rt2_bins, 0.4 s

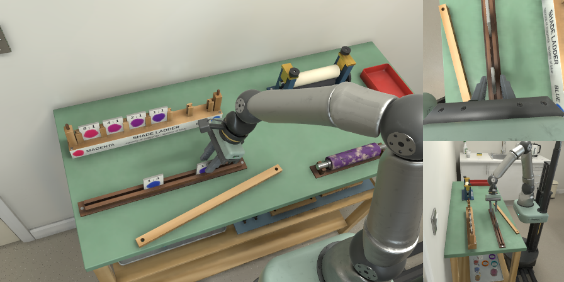R 401 264 63, -1 40 -92, 100 1 -1, 28. Base. Camera -55 508 940, 49 -26 -83, -34 -94 10

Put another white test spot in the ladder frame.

0 128 130 119 128 128 128 190 128 128 128
